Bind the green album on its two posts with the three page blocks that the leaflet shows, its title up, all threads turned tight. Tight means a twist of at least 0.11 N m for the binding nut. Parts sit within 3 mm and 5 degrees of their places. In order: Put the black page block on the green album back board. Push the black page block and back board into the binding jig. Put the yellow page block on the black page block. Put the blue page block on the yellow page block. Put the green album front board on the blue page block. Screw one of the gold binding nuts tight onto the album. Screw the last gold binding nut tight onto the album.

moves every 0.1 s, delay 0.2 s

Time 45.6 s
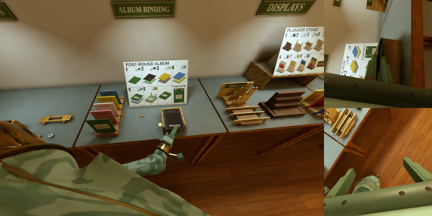C549 R628543243527590535580499441110e608508153 L520630326549507587491600497008e424612259 E526549

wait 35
L500500500501499499500
L501501500
L501501500501500498500
L500501500502501497500
L499502501502500496500
L499502501502500496500
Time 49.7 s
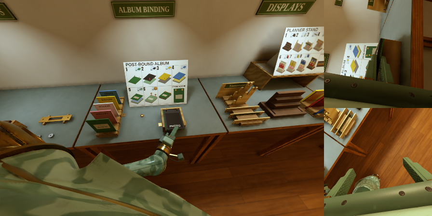C549 R628543243527590535580499441110e608508153 L520630326549504587494600499008e425612259 E526549

L500502501501500496500
L500501501501500497500
L500501502
L499500503
hold
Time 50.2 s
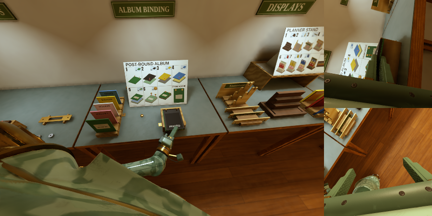C549 R628543243527590535580499441110e608508153 L520631327549499587500600501008e426612261 E526549

hold
hold
hold
L500500500
hold
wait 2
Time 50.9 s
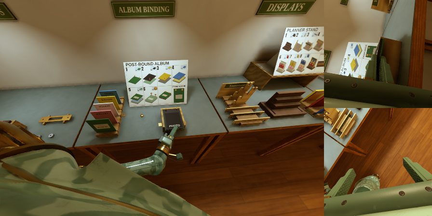C549 R628543243527590535580499441110e608508153 L520632328549499587500600501008e426612261 E526549

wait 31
L500499500500500500522
hold
hold
hold
L498500496
L493500487
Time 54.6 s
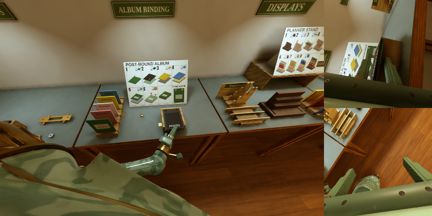C549 R628543243527590535580499441110e608508153 L520631328549499587500600501030e426612261 E526549

L486498480501501499500
L479493478502502498497
L472487481502502496500
L464478486503503491500
L458471491503501487500
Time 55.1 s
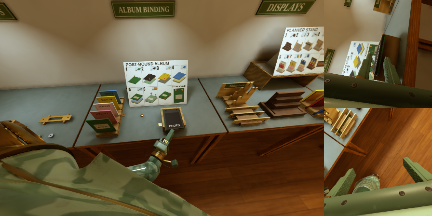C549 R628543243527590535580499441110e608508153 L512630319551497586502600502027e419610258 E526549

L455469496503498484500
L455469501502494483500
L458471505501492483500
L462474509500490483500
L465477512500488484500e492493498
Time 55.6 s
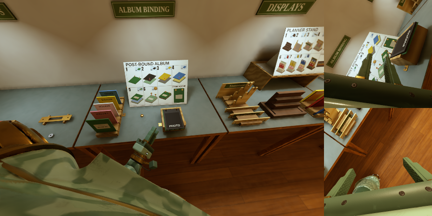C549 R628543243527590535580499441110e608508153 L490614316546482587527596506027e399600257 E526549

L467479514500487484500
L469481515500487485500
L471482516499486485500
L472484518499486485500
L473485519500486486500
